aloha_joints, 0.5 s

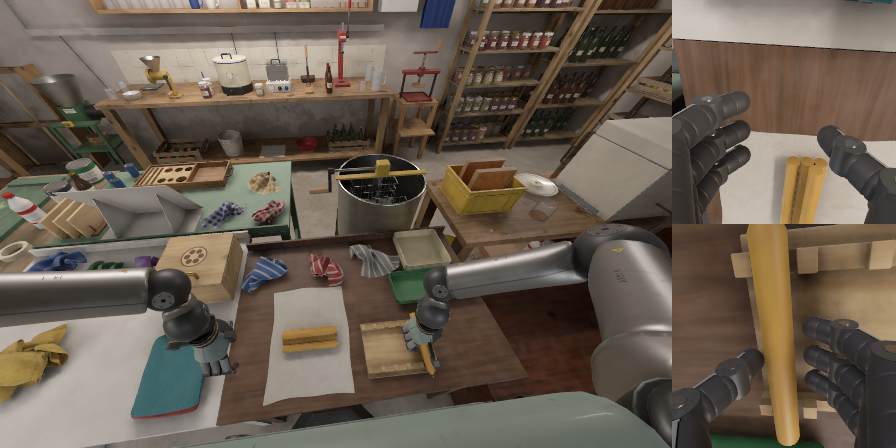R joints 73 50 -124 114 -57 -32 61, 328 -304 36, 0 -15 -99, 2 99 -15, 28, tips 0 -24 145, 23 22 146, 0 22 147, -23 22 147. L joints 88 56 -125 129 -60 -23 -23, 332 264 134, 0 0 -100, 100 -1 0, 49, tips 0 34 145, 23 -33 147, 0 -33 147, -23 -33 147. Torso joints 889. Base. Camera 134 -9 816, 68 -8 -73, -11 -99 0
[1.542, 0.976, -2.190, 2.251, -1.055, -0.404, -0.405, 0.39, 0.000, 0.034, 0.145, 0.023, -0.033, 0.147, 0.000, -0.033, 0.147, -0.023, -0.033, 0.147, 1.272, 0.881, -2.172, 1.987, -0.987, -0.561, 1.069, 0.23, 0.000, -0.024, 0.145, 0.023, 0.022, 0.146, 0.000, 0.022, 0.147, -0.023, 0.022, 0.147, 0.889, 0.000, 0.000, 0.000]

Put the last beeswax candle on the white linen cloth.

[1.542, 0.976, -2.190, 2.251, -1.055, -0.404, -0.405, 0.39, 0.000, 0.035, 0.145, 0.023, -0.033, 0.147, 0.000, -0.033, 0.147, -0.023, -0.033, 0.147, 1.273, 0.887, -2.173, 1.984, -0.983, -0.559, 1.060, 0.12, 0.000, -0.018, 0.145, 0.023, 0.015, 0.146, 0.000, 0.014, 0.146, -0.023, 0.014, 0.146, 0.889, 0.000, 0.000, 0.000]
